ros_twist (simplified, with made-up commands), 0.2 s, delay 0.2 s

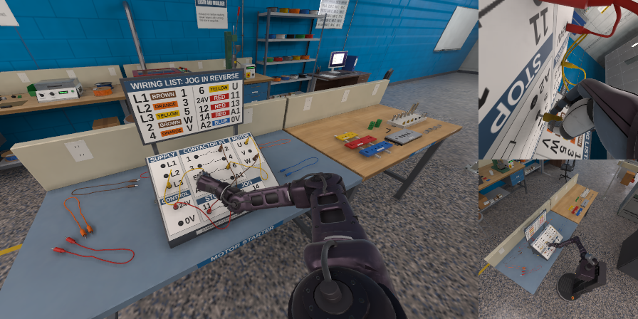R 602 -327 159, 90 -44 -1, 43 88 18, 2, tips 11 28 104, 16 47 106, 6 38 53, -8 36 47, -18 35 43. Base. Head -43 35. Camera 113 -62 608, 60 -56 -57, -69 -73 0

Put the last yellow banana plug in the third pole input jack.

twist: {linear: {x: 0.000, y: 0.000, z: 0.000}, angular: {x: 0.00, y: 0.00, z: 0.00}}
gripper: {position: 0.000}
thumb: {thumb_x: 0.000, thumb_y: 0.000, thumb_z: 0.000}
index: {index_x: 0.000, index_y: 0.000, index_z: 0.000}
middle: {middle_x: 0.000, middle_y: 0.000, middle_z: 0.000}
ring: {ring_x: 0.000, ring_y: 0.000, ring_z: 0.000}
little: {little_x: 0.000, little_y: 0.000, little_z: 0.000}
cmd_vel: {linear: {x: 0.000, y: 0.000}, angular: {z: 0.00}}
head: {pan: 0.00, tilt: 0.00}
